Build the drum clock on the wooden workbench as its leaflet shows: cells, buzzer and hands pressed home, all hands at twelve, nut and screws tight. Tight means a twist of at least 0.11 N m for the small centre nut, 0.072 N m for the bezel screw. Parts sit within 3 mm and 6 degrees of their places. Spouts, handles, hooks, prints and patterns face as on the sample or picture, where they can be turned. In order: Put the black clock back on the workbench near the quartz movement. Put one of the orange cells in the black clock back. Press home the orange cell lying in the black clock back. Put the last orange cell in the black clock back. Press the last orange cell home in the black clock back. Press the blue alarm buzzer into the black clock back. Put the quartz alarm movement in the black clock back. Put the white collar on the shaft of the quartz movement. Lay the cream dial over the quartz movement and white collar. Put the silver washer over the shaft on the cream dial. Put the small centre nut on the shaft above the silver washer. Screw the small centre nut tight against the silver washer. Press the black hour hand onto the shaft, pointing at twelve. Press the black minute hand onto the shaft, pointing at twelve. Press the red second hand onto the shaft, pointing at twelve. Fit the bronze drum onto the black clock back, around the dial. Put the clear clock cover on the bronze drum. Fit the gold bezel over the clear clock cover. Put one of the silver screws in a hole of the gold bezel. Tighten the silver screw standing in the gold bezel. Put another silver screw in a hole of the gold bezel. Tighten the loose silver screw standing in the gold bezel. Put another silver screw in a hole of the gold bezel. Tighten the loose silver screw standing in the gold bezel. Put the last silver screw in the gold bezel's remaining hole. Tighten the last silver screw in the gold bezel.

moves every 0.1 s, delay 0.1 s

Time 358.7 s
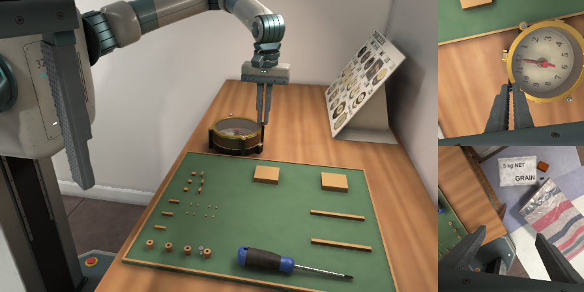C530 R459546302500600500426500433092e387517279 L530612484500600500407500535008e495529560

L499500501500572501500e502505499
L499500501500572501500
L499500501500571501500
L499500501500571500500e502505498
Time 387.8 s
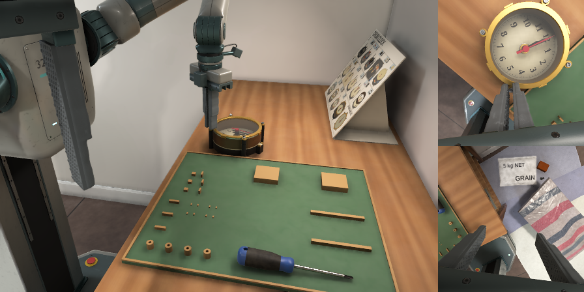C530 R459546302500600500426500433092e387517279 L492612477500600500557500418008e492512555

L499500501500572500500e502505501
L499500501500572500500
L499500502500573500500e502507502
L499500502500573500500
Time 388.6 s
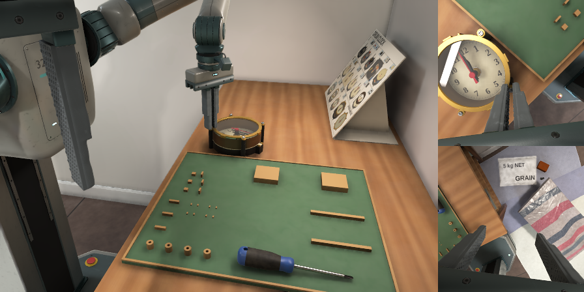C530 R459546302500600500426500433092e387517279 L492612477500600500415500447008e493516557

L500500501500573500500
L500500501500573500500e501504502
L500500501500572500500
L500500501500572500500e501505501
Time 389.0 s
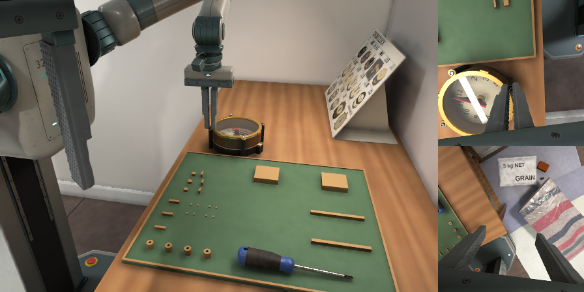C530 R459546302500600500426500433092e387517279 L491612477500600500404500526008e493519558

L501500501500572500500
L501500501500573500500e502507501
L501500501500573500500e502505501
L501500501500572500500
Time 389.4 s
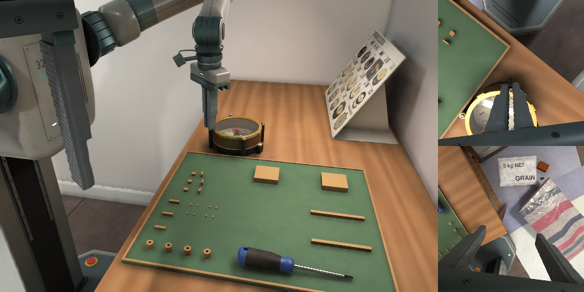C530 R459546302500600500426500433092e387517279 L491612477500600500453500588008e493521558

L501500501500572500500e502505500
L501500500499572500500
L501500500499573499500e501506500
L501500501499573499500
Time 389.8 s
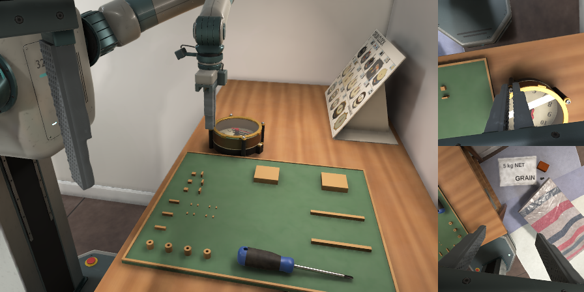C530 R459546302500600500426500433092e387517279 L491612477499600500532500595008e494522559

L500500500499569499500e501504499
L500500500499550499500
hold
L500500500500511500500
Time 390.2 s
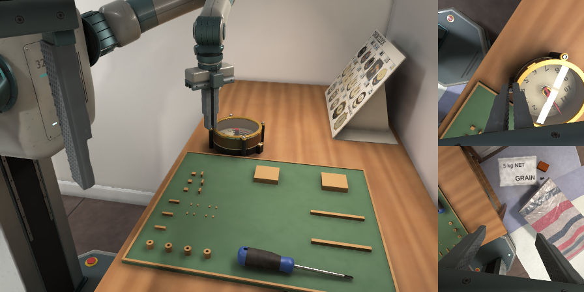C530 R459546302500600500426500433092e387517279 L492612477500600500588500547008e494524559

L500500500500503500500
hold
hold
L500500500500477500510
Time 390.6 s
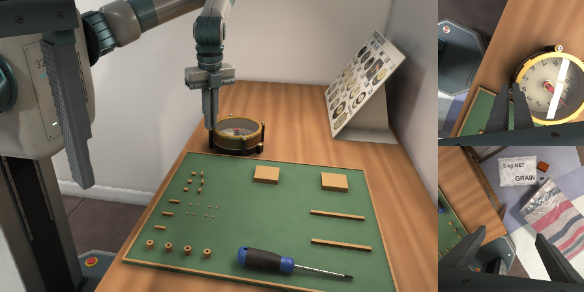C530 R459545302500600500426500433092e387517279 L492612477500600500592500538008e494524559

L500500500500455500505e500497499
L500500500500437500500
L499500501500431499500e499493498
L499499501500429499500
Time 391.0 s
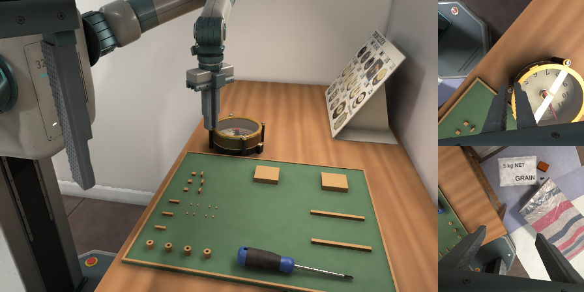C530 R459546302500600500426500433092e387517279 L492612477499600500572500570013e494523559

L499499501500428499500e499493498
L499499501500428500500
L499499501500428500500e500496498
L499499500500428500500e500495498
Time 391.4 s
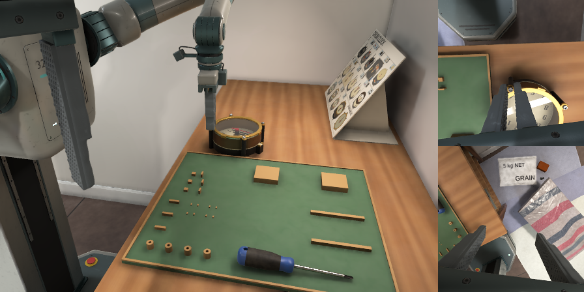C530 R459546302500600500426500433092e387517279 L492612477500600500500500600013e494521558

L499499500500428500500
L499500501500428500500e499494498
L499500501500428500500
L499499501500428500500e499493498
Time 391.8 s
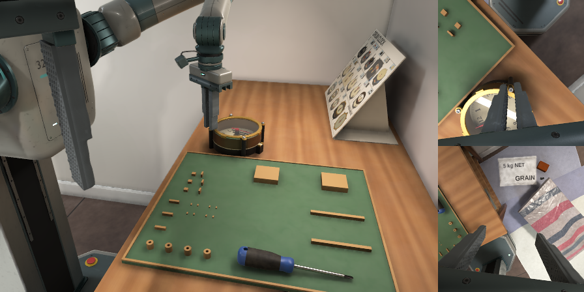C530 R459546302500600500426500433092e387517279 L492612477500600500427499569013e494520558

L499499501500429500500
L499499501500429499500e499493499
L499499501500428499500
L499499500500428499500e500494496
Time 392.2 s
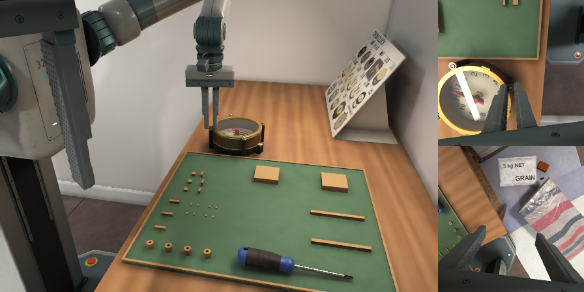C530 R459545302500600500426500433092e387517279 L492612477499600500400499495013e493518557

L499500501500428500500
L500500501500428500500e499493497
L500499501500428500500
L500499501500428500500e499492497
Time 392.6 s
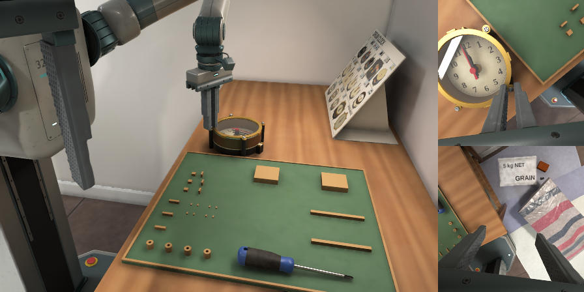C530 R459546302500600500426500433092e387517279 L492612477500600500435500424013e493516557

L499499501500429500500
L499499501500429500500e499493497
L499499501500428500500
L499499501500428500500e499493494
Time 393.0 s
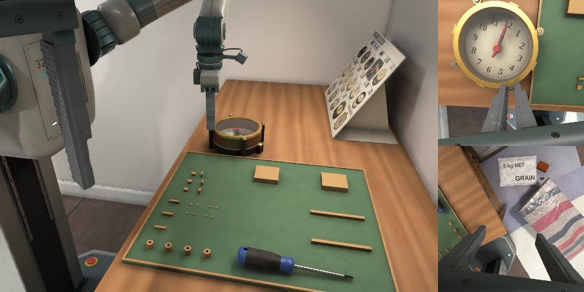C530 R459545302500600500426500433092e387517279 L492612477500600500510500400013e492514556

L499500500500432500500
L499500500500451500500
L499500501500472500500
hold
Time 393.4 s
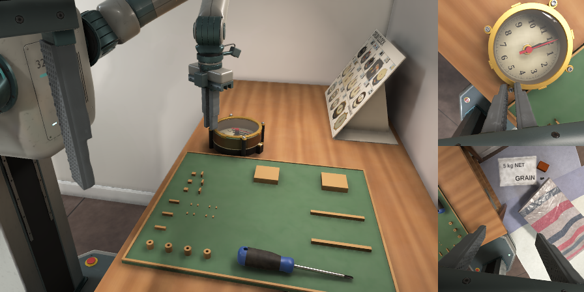C530 R459546302500600500426500433092e387517279 L492612477500600500575500434013e492512555

hold
L499499501
hold
L499499501500513500487
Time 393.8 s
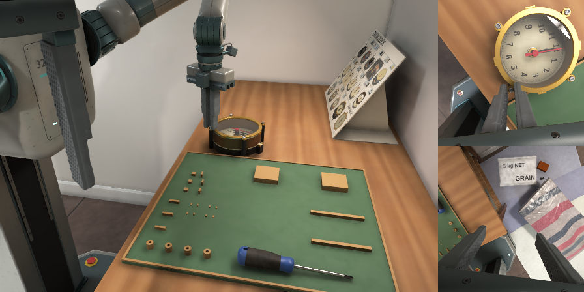C530 R459546302500600500426500433092e387517279 L492612477500600500581500441013e492512555

L499499501500534500500e501502499
L499500501500554500500
L499500501500566500500e502505500
L499500501500570500500
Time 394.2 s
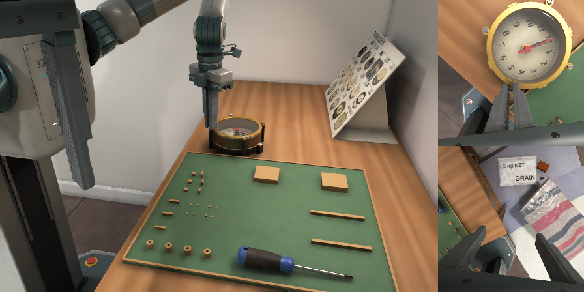C530 R459546302500600500426500433092e387517279 L492612477500600500561500421008e492512555

L499500501500571500500e502506501
L499500501500572500500
L499500501500572500500e502506502
L499500501499572500500
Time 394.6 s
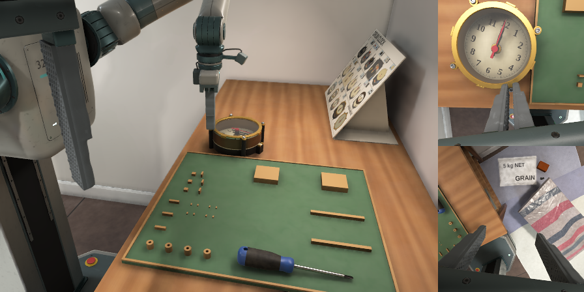C530 R459546302500600500426500433092e387517279 L492612477500600500486500401008e493514556

L499500501499572500500e501506502
L499500501499572500500
L499500501500572500500e502505501
L499500501500572500500
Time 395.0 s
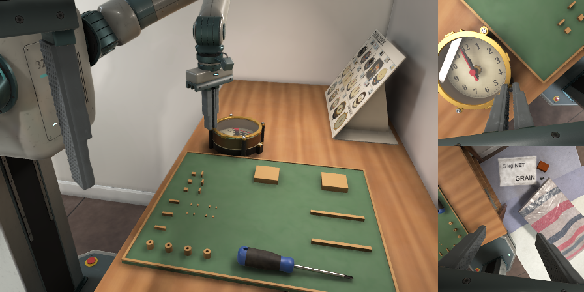C530 R459545302500600500426500433092e387517279 L492612477500600500418500442008e493516557

L499500501500572500500e502506500
L499500501500572500500
L500499501500572500500e501504502
L500499501500572500500
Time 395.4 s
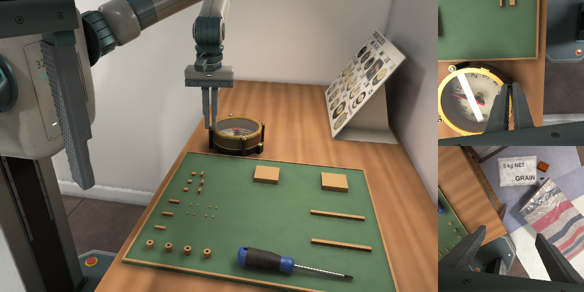C530 R459546302500600500426500433092e387517279 L492612477500600500402500519008e493518557

L500500501500572500500e501504502
L500500501500572500500
L500500501500572500500
L500500501500572500500e502506501
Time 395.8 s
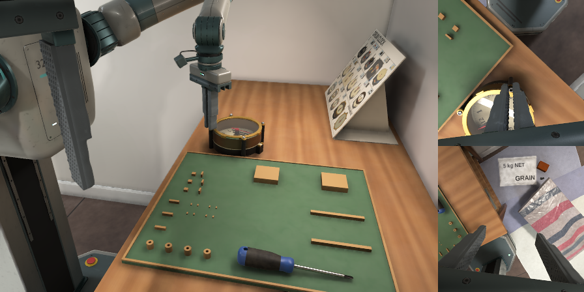C530 R459546302500600500426500433092e387517279 L492612477500600500446500584008e493520558

L500500501500572500500
L500500501500572500500e501503501
L500500501500572500500
L500499501500572500500e501504501
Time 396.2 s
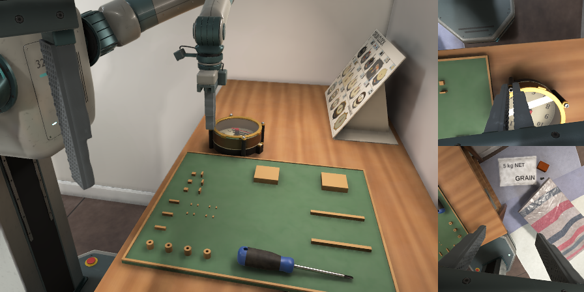C530 R459546302500600500426500433092e387517279 L492612477500600500524500597008e494522559

L500500501500572500500
L500500501499560500500
L500500500499539500500e500502500
hold
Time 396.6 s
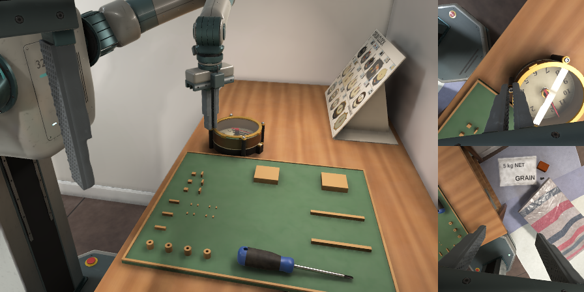C530 R459545302500600500426500433092e387517279 L492612477500600500586500551008e494524559

hold
hold
hold
L500499501500477499510
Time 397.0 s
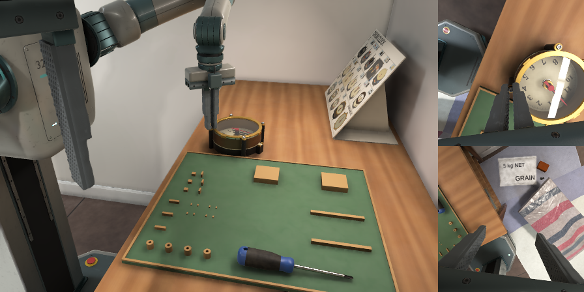C530 R459546302500600500426500433092e387517279 L492612477499600500593501536008e494524559

L500499501500455499505
L499499501500437500500e500497498
L498500501500431500500
L498500501500429500500e500494498
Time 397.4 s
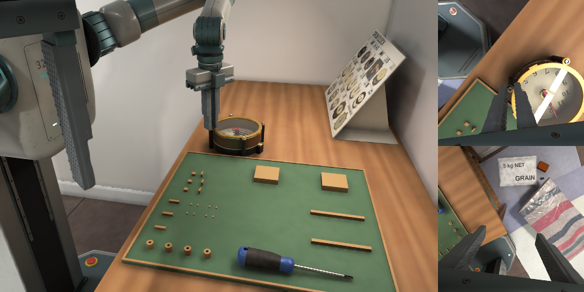C530 R459546302500600500426500433092e387517279 L492612477500600500573500568013e494523559

L499500501500429500500
L499499501500429500500e499494498
L499499501500428500500
L499499500500428500500e500495497
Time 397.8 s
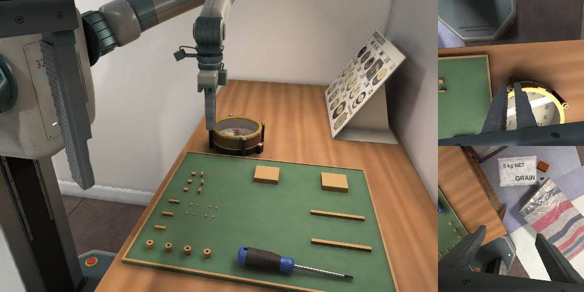C530 R459546302500600500426500433092e387517279 L492612477500600500502500600013e494522559

L499499500500428500500e500494497
L500499501500429500500
L499500501500429500500e499494498
L499500501500429500500
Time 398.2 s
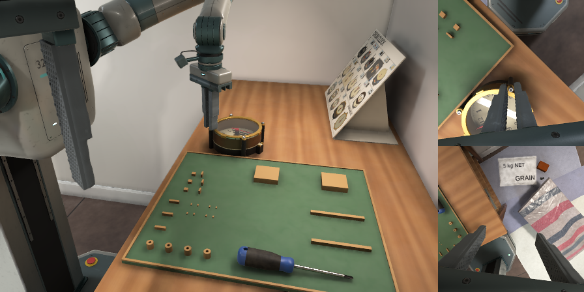C530 R459545302500600500426500433092e387517279 L492612477500600500429500571013e494520558

L499500501500429500500e499494497
L499499501500428500500
L499499501500428499500e499493497
L499499500500428500500
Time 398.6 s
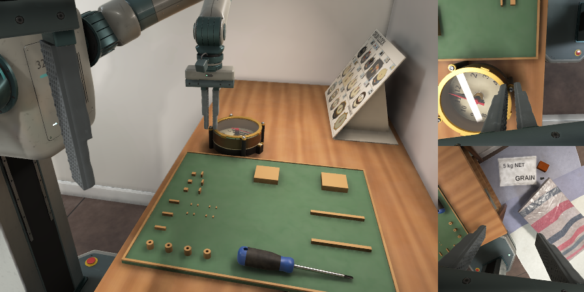C530 R459546302500600500426500433092e387517279 L492612477499600500400499498013e493518557

L499499501500429500500e499493497
L500500501500429500500
L500499501500429500500
L499499501500429500500e499493496
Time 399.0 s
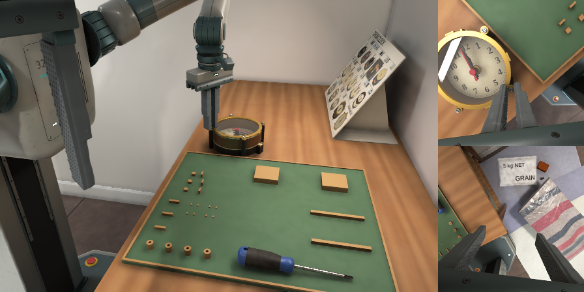C530 R459545302500600500426500433092e387517279 L492612477500600500432500427013e493516557

L499499501500428500500
L499500501500428500500
L499500501501428500500e501495495
L499500501501429500500
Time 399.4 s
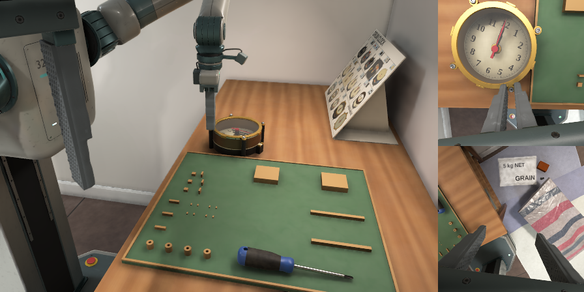C530 R459546302500600500426500433092e387517279 L492612477500600500506500400013e492514556

L499499500501433500500e500491495
L499499500500451500500
hold
L499499501500489500500
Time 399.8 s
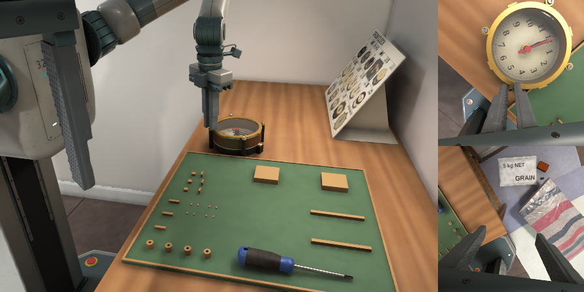C530 R459546302500600500426500433092e387517279 L492612477500600500572500430013e492512555

hold
hold
hold
L500500501500522500487
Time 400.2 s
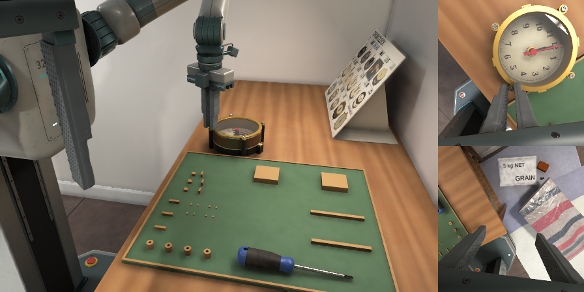C530 R459546302500600500426500433092e387517280 L492612477499600500578500438013e492512555

L500500501500545500500e502504501
L500500501499563500500
L500500501499569500500e502507501
L500500501499570500500
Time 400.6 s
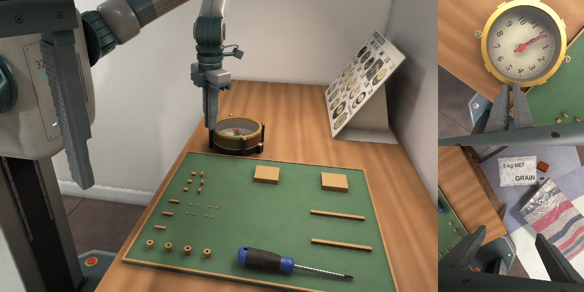C530 R459545302500600500426500433092e387517279 L492612477499600500550501413008e492513555

L500500501499571499500e501505502
L500500501499571499500
L500500501499572499500
L500500501499572500500e501507502
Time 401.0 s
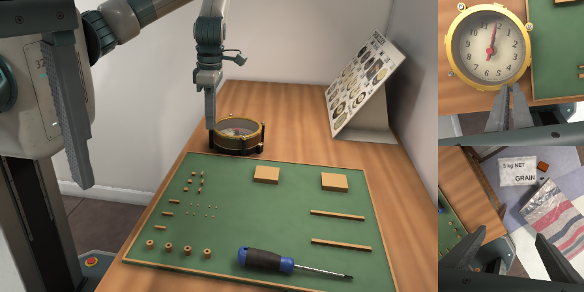C530 R459546302500600500426500433092e387517279 L492612477500600500473500404008e493515556

L500500501500572500500
L500500501500571500500
L500500501499571500500e501506502
L500500501499571500500
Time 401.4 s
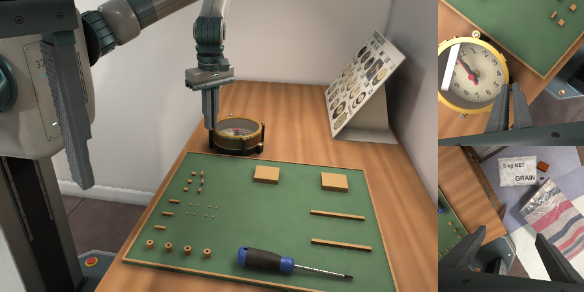C530 R459546302500600500426500433092e387517279 L492612477500600500412500453008e493517557

L499500501499571500500
L499500501500571500500e502506501
L499500501500572500500
L499500501500572500500e501503501
